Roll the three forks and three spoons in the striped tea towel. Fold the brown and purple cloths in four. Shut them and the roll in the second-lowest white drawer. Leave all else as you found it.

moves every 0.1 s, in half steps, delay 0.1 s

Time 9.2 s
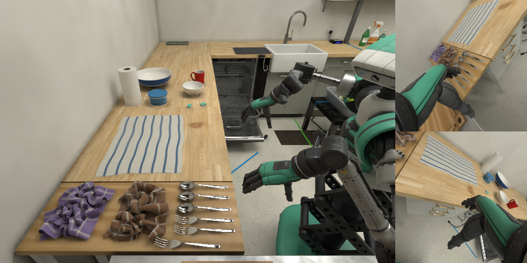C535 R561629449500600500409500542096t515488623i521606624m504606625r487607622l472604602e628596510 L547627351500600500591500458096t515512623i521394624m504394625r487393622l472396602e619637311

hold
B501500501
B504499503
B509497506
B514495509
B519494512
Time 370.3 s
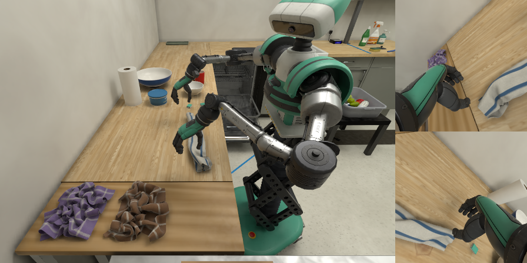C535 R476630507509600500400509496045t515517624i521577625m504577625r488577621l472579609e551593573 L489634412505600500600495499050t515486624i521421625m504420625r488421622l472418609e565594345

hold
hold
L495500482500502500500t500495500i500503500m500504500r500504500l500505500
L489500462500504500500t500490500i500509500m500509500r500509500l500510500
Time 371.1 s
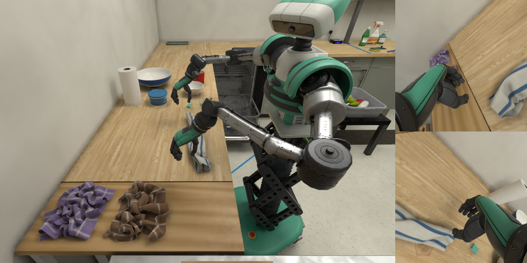C535 R476630507509600500400509496045t515517624i521577625m504577625r488577621l472579609e551593573 L485634400504600500600496494029t515475624i521431625m504431625r488431622l472429609e571590341

L472504418501510501500t500501500i500499500m500501500r500503500l500503500
L471504419500508503500t501492498i500505499m500503499
L473504420499508501500t500500501i500501500m500502500
L473506420499510501500t500498500m500501500
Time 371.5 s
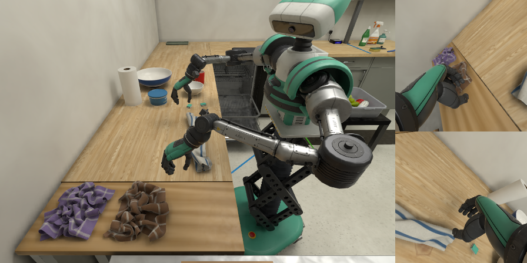C535 R476630507509600500400509496045t515517624i521577625m504577625r488577621l472579609e551593573 L479635383503600500599497488026t515474624i521432625m504433625r488433622l472431609e576585338

L474506422500510503500t501491498i500505499m500504499
L473508423500510503500t500498500i500500501m500501500
L473514423500512503500t500491498i500504499m500502499e493500502
L471522425501514501500t499506502i500498501m500498501
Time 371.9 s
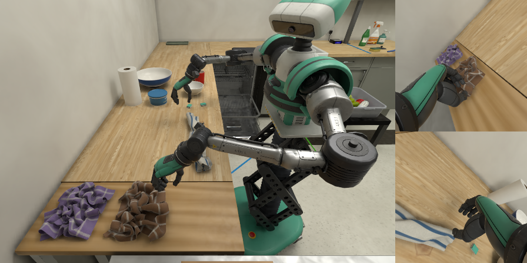C535 R476630507509600500400509496045t515517624i521577625m504577625r488577621l472579609e551593573 L473636367502600500598498481016t516466623i521436624m504436624r488434622l473432609e577584338

L470528426500514503500
L473536429500516503500
L473542429499516501500
L473546432499514501500
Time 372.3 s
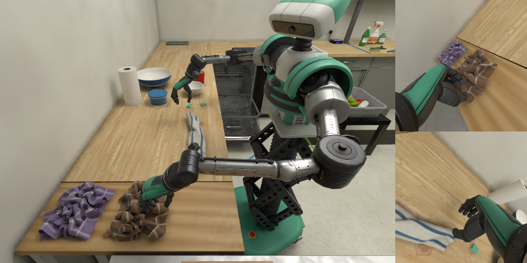C535 R476630507509600500400509496045t515517624i521577625m504577625r488577621l472579609e551593573 L467642351501600500595499470022t515471624i521434625m504434625r488434622l473432609e573587340

L475538444499512501500
L483528460499510501500
L492514479
hold
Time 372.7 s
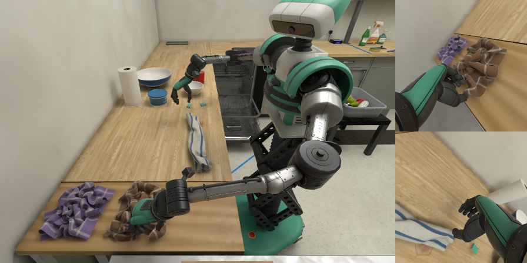C535 R476630507509600500400509496045t515517624i521577625m504577625r488577621l472579609e551593573 L462650339500600500592500462023t515472625i521434625m504434625r488434622l473432609e565594344

hold
hold
L500504500
L499510499
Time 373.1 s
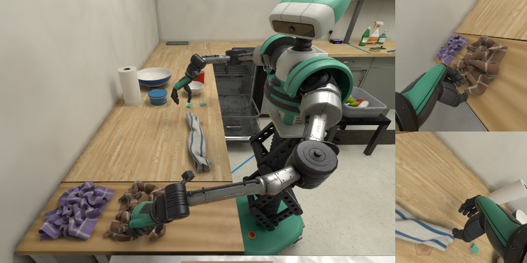C535 R476630507509600500400509496045t515517624i521577625m504577625r488577621l472579609e551593573 L462651338500600500592500461023t515472625i521434625m504434625r488434622l473432609e564594345

L499516499
L500520500
L501524501
L501524501
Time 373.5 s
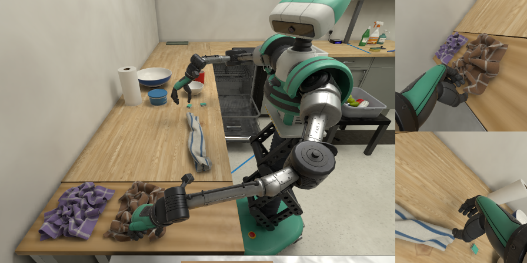C535 R476630507509600500400509496045t515517624i521577625m504577625r488577621l472579609e551593573 L462654338500600500592500461023t515472625i521434625m504434625r488434622l473432609e564595345

L500524500
L500522497
L500518500
L500512500
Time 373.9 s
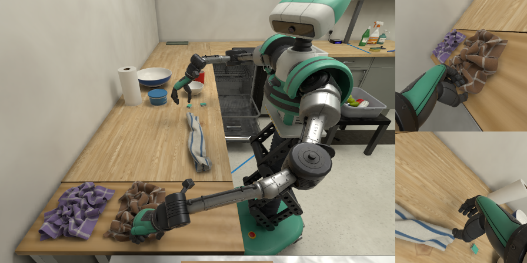C535 R476630507509600500400509496045t515517624i521577625m504577625r488577621l472579609e551593573 L462659338500600500592500461023t515472625i521434625m504434625r488434622l473432609e563597346

L500508500
hold
hold
hold
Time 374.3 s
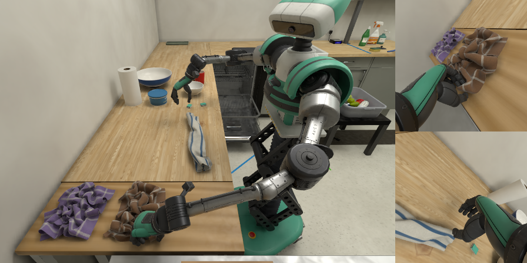C535 R476630507509600500400509496045t515517624i521577625m504577625r488577621l472579609e551593573 L462661338500600500592500461023t515472625i521434625m504434625r488434622l473432609e563598347

Lt500494500i500505500m500505500r500505500l500505500
L500496500
Lt500494500i500506500m500505500r500505500l500505500
Lt500495500i500506500m500505500r500505500l500505500
Lt500495500i500506500m500505500r500505500l500505500
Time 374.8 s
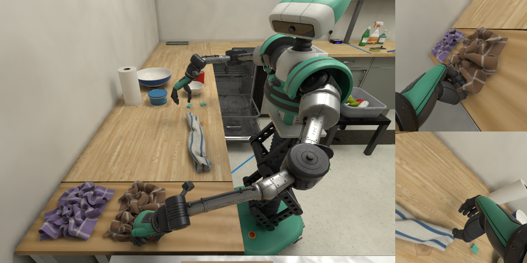C535 R476630507509600500400509496045t515517624i521577625m504577625r488577621l472579609e551593573 L462661338500600499592500461012t515466625i521440626m504439625r488439622l472437609e563598347

Lt500495500i500506500m500505500r500505500l500505500
Lt500495500i500506500m500505500r500505500l500505500
Lt500494500i500506500m500505500r500505500l500505500
Lt500493500i500507499m500506500r500505500l500505500
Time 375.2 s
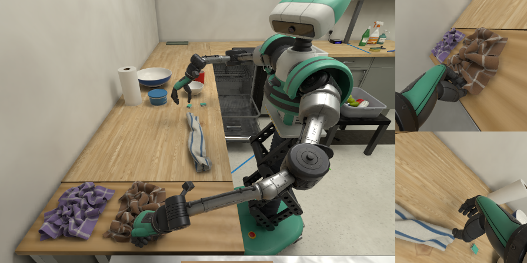C535 R476630507509600500400509496045t515517624i521577625m504577625r488577621l472579609e551593573 L462661338500600499592500461001t515462625i521446626m504445626r488445622l472443609e563598347

Lt500492499i500508498m500506500r500505500l500505500
Lt500496499i500505499m500507499r500505500l500505500
Lt501487496i499509497m500504497r500504500
Lt502476493i498513495m500507496
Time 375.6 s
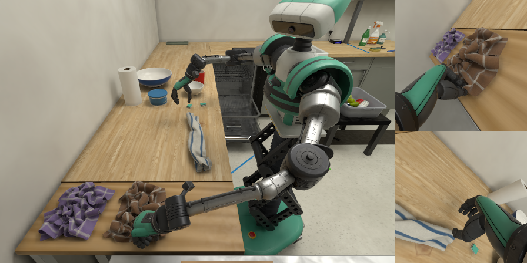C535 R476630507509600500400509496045t515517624i521577625m504577625r488577621l472579609e551593573 L462661338500600499592500461000t515463627i522448626m504449627r488451622l472450609e563598347

Lt502470489i497517493m501508495
hold
Lt502472489i497517493
hold
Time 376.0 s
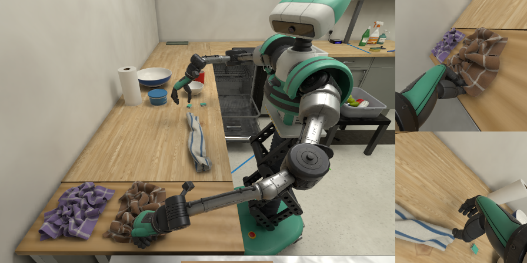C535 R476630507509600500400509496045t515517624i521577625m504577625r488577621l472579609e551593573 L462661338500600499592500461000t513458626i525450626m504449626r488453622l472451609e563598347

Li494513494
Li493512495m500509496
hold
Li497514494
